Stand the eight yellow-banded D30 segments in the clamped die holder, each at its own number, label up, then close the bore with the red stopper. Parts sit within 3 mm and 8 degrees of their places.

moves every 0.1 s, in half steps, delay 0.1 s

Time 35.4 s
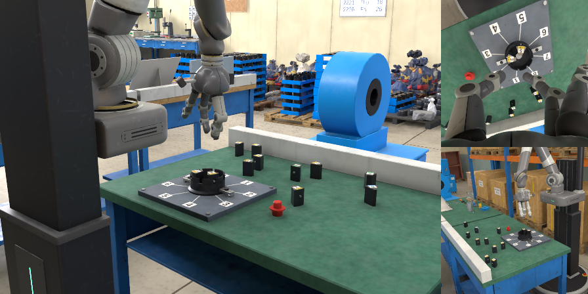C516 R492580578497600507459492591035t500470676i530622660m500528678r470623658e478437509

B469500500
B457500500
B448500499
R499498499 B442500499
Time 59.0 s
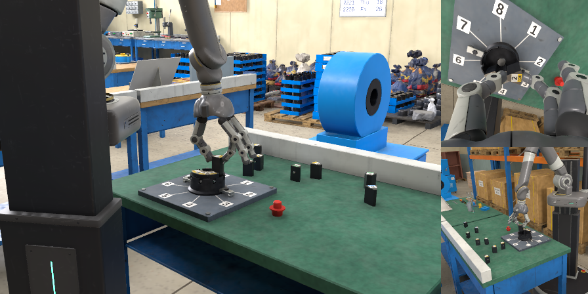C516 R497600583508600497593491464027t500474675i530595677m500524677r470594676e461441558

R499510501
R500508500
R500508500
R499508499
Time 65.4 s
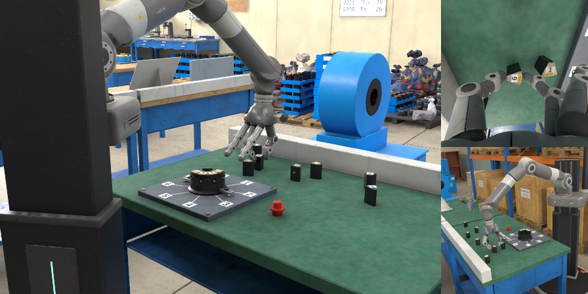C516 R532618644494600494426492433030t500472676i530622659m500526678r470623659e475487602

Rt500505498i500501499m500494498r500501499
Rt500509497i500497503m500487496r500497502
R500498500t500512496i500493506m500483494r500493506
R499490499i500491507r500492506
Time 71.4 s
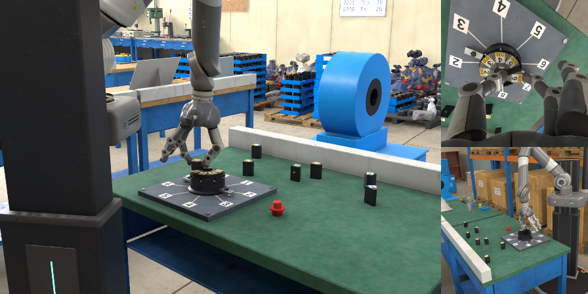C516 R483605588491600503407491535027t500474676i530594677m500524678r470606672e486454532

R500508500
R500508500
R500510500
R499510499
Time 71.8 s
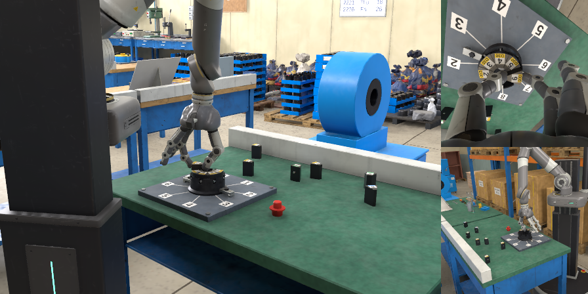C516 R483608588491600503407491535027t500474676i530594677m500524678r470606672e488455534

R500508500
R500508500
R500508500
R500508500
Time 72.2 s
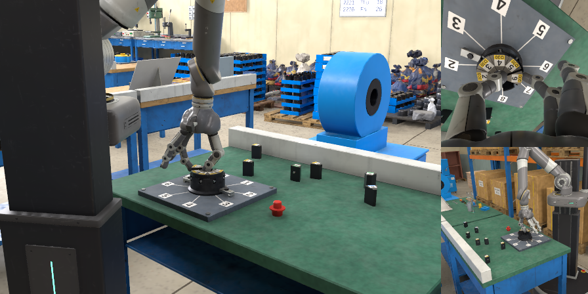C516 R483610588491600503407491535027t500474676i530594677m500524678r470606672e489456535

R500508500
hold
R499500499
hold
hold
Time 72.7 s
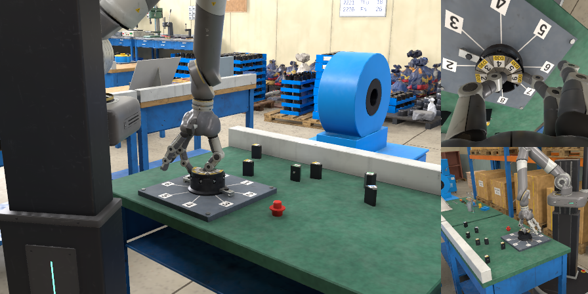C516 R483611588491600503407491535027t500474676i530594677m500524678r470606672e490457536

R499502499t500509497m500486495r500501499
R497500500t500503499m500495499r500501500
R497500500t500499500m500501500r500501500
Rt500498500m500502500
Rt500497500m500503500
Rt500498500
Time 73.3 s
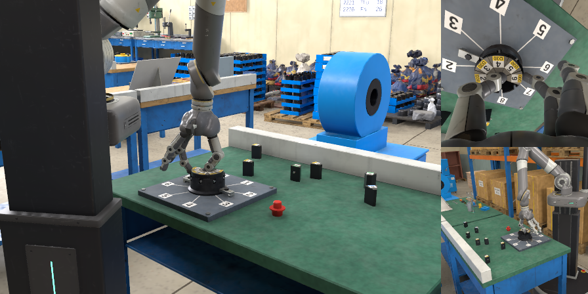C516 R482611588492600503407491535031t500472676i530594677m500526678r470605672e490457536

R500498500t500498500m500501500
R500490500
R500478500t500498500
R503458506i500502499r500502498
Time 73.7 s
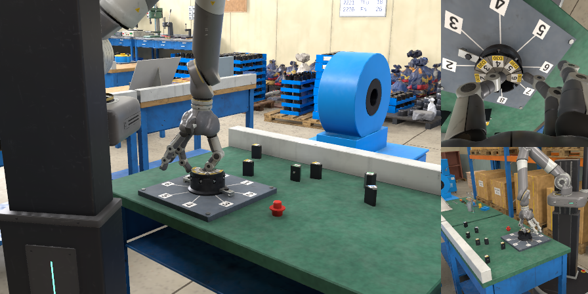C516 R482610588492600503407491535034t500471676i530594677m500527678r470605672e488455535

R510446518i500516491r500508494
R524460542500504500500i500517491r500515489e498498487
R539480567500508500500t500496500i500516490m500504500r500515490
R552494591500510500500i500516489
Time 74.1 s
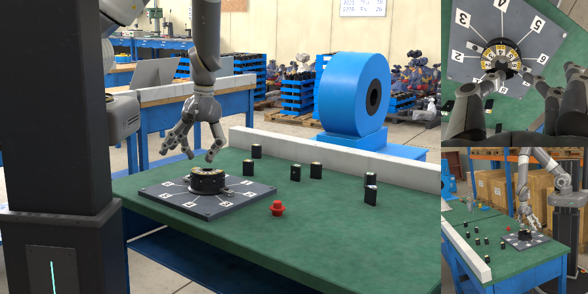C516 R486601595492600503407491537035t500470676i530609669m500527678r470611668e487454533

R558500602500512500500t500497500i500513490r500510491
R558500605500512500500i500509493r500508493
R559500603500512500500
R559500603501512499500e531550557
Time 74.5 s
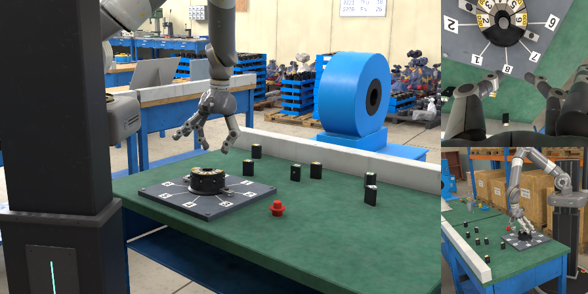C516 R500600620492600503412491546042t500466676i530624658m500531678r470623658e495464546

R558500605501510499500
R559500606501510499500
R559500606501512499500i500500499
R558500605501512499500
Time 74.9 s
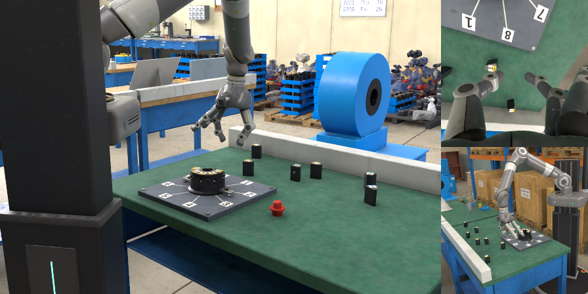C516 R511600640491600504415491552042t500466676i530624657m500531678r470624657e499476561

R558500602501512499500i500502498
R556500600503512497500e498564572
R556500595501510496500e493568571
R553498586501510496500
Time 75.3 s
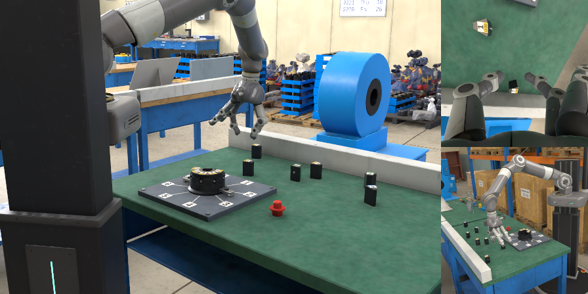C516 R525600665492600505421491560042t500466676i530623659m500531678r470624657e499491577

R546500579501510499500
R533512556501506499500
R518524531
R507534513
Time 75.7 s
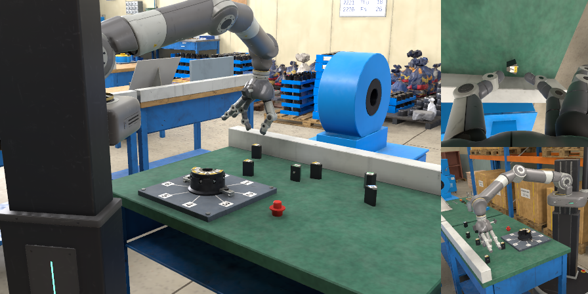C516 R532602677492600505424491564042t500466676i530623658m500531678r470624657e495505590

R502542504
R500532500
R501514499
hold
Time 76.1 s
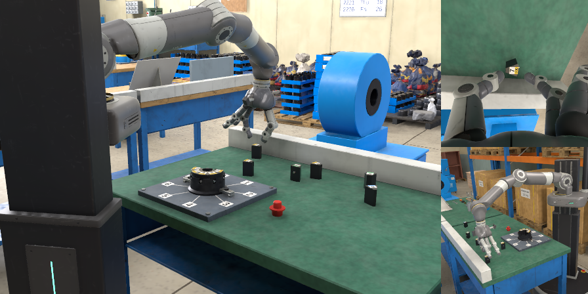C516 R533609678493600505424491564042t500466676i530623658m500531678r470624657e495509591

R501500499
hold
hold
R500508500500502500500
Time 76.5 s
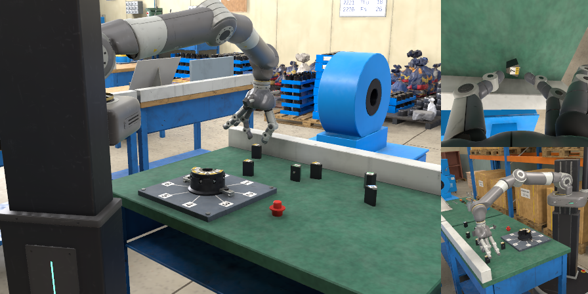C516 R533609678493600506424491564042t500466676i530623658m500531678r470624657e495509591

R500520500t500501500i500502498
R500532500t500504499i500501499m500495499r500499501
R500536500t500503500i500502498m500498500r500501499
R500528500t500504499i500501499m500494499r500499501
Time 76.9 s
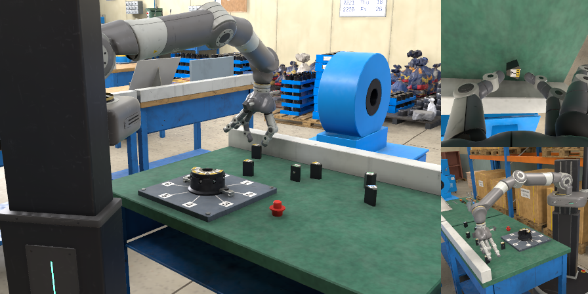C516 R533615678493600505424491565038t500468676i530622659m500529678r470624658e495513592

R501514501t500501500i500503497m500500501r500501499
R500506500
Rt500499500i500504496
Rm500501500
